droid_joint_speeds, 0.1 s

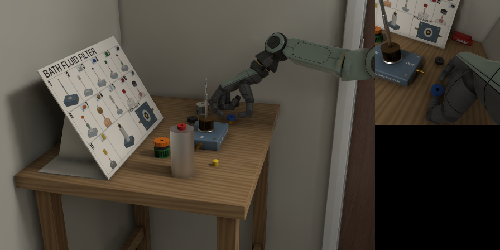R joints 46 14 80 34 -69 -25, 556 -295 17, 12 33 -94, 94 -34 0, 26, tips 22 25 128, 22 88 131, 8 53 87, -13 50 76. Torso joints 770. Base. Camera 659 1023 522, 2 -93 -37, -100 -1 -2

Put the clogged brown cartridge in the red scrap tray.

[-0.14, -0.03, 0.33, -0.11, -0.18, 0.29, 0.74, 0.000, 0.000, 0.000, 0.000, 0.000, 0.000, 0.000, 0.000, 0.000, 0.000, 0.000, 0.000, 0.000, 0.000, 0.000, 0.00]
